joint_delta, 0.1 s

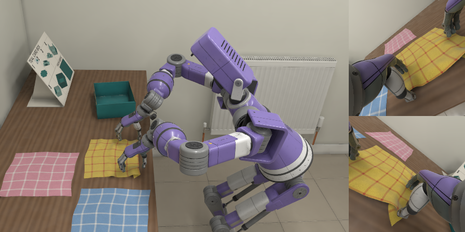R joints 132 44 -103 115 53 -70 81, 566 -116 37, 1 0 -100, 100 -1 1, 70, tips 15 4 125, 21 88 125, 4 90 125, -12 91 122. L joints 137 37 -108 117 54 -72 89, 547 78 33, 1 0 -100, -100 0 -1, 66, tips 15 -7 124, 21 -87 125, 4 -89 125, -13 -88 122. Torso joints 271. Base. Camera 551 1277 1051, -11 -84 -54, -99 10 6

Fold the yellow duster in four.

R501489506464516510473498t500501500i500499500m500498500r500499500 L498494508455520521459502t500502500i500499500m500501500r500500500 B500500500
